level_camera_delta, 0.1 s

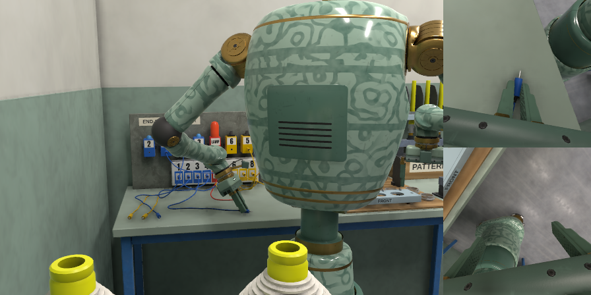R 634 337 1250, 0 100 0, 89 0 -45, 110. L 72 454 1389, 48 86 -19, -35 -1 -94, 11. Base. Camera 470, 0 17 99, 100 1 0

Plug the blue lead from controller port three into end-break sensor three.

R500500500 L498482504500499500489 B500500500
